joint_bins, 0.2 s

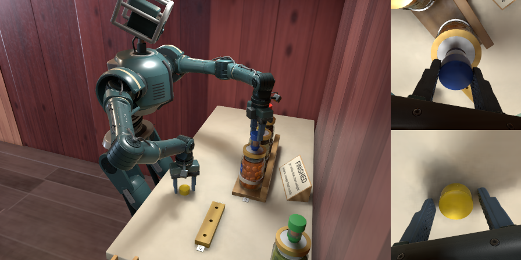R joints 73 56 -110 128 -120 71 135, 300 -205 17, 0 0 -100, -83 -55 0, 60. L joints 95 -11 -84 42 89 -97 -87, 542 -79 250, 0 0 -100, 63 -77 0, 42. Torso joints 399. Base. Camera 653 -1095 791, -29 83 -47, 94 34 2

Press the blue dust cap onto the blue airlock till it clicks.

128 128 128 127 129 128 127 140 125 128 127 128 126 130 128 76 128 128 128 128
